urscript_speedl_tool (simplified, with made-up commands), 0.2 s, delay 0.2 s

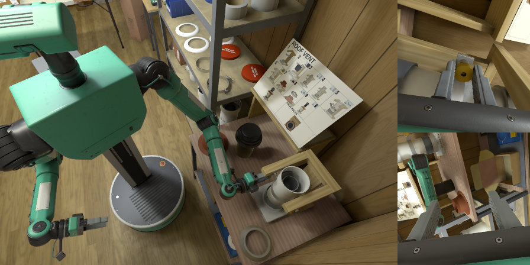R -401 891 154, 87 44 24, -43 90 -8, 68. L 313 900 358, 93 0 36, -5 -99 12, 24. Base. Camera 1813, -1 83 55, 100 1 0

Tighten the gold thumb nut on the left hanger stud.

right: speedl(in_tool([0.000, 0.000, 0.000, 0.00, 0.00, 0.00]), a=5)
right: rq_move(97)
left: speedl(in_tool([0.000, 0.000, 0.000, 0.01, 0.00, -0.18]), a=5)
left: rq_move(164)
set_base([0.000, 0.000, 0.00])
